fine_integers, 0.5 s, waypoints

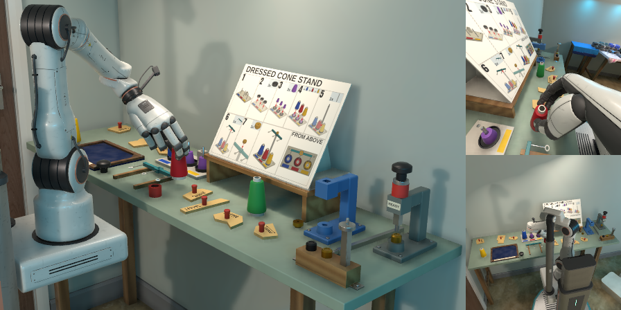R 458 58 919, 43 -7 -90, -15 -99 1, 31, tips 21 40 176, 34 93 178, 9 93 177, -14 59 80, -31 59 73. Base. Camera -618 -1506 1490, 61 74 -30, 77 -64 0
45756,5829,91899,30158,-2301,6833,3133,2133,4008,17625,3373,9259,17786,876,9281,17699,-1382,5897,8024,-3086,5879,7271,0,0,0

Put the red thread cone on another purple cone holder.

51158,10902,98572,30872,2582,6963,1677,2324,5612,17221,3247,8412,17576,854,8654,17495,-1485,6092,7960,-3080,5969,7200,1,-1,0
